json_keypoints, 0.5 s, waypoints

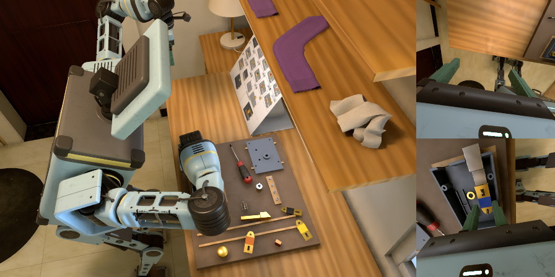R 356 -64 69, 1 0 -100, -100 -5 -1, 30. L 317 364 324, 0 0 -100, 0 -100 0, 110. Base. Camera 383 -764 1152, 2 63 -78, 99 -13 -7
{"right": {"points": [355.2, -63.3, 189.0, 380.9, -62.4, 69.2, 330.9, -65.1, 68.9]}, "left": {"points": [316.7, 364.5, 444.2, 316.7, 299.4, 324.3, 316.8, 429.4, 324.2]}, "base": [0.0, 0.0, 0.000]}

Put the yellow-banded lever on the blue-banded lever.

{"right": {"points": [488.1, -164.0, 211.2, 517.6, -159.2, 91.1, 458.3, -168.7, 91.2]}, "left": {"points": [316.5, 364.5, 444.3, 316.5, 299.4, 324.3, 316.6, 429.4, 324.2]}}
